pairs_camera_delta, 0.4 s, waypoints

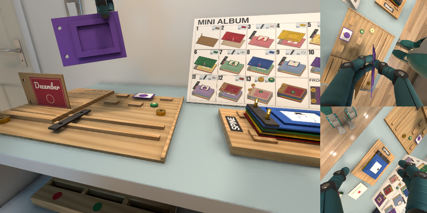R 243 -92 129, -25 78 57, -49 -61 63, 113, tips 0 -66 145, 12 64 147, -12 65 147. L -122 -208 322, 18 98 12, 14 9 -99, 0, tips 0 6 144, 12 -7 147, -12 -7 146. Base. Head 30 21. Camera 1019, 0 -93 -36

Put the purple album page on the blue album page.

R: position x=-49 y=-30 z=+32 rotation rx=+10.4 ry=-13.8 rz=+2.1 thumb thumb_x=+0 thumb_y=+0 thumb_z=+0 index index_x=+0 index_y=+0 index_z=+0 middle middle_x=+0 middle_y=+0 middle_z=+0 | L: position x=+114 y=+9 z=-20 rotation rx=-14.8 ry=-16.9 rz=-12.5 thumb thumb_x=+0 thumb_y=-17 thumb_z=-9 index index_x=+0 index_y=+18 index_z=-9 middle middle_x=+0 middle_y=+16 middle_z=-8 | base forward=+0 left=+0 turn_left=+0.0 | head pan=+0.1 tilt=-0.1
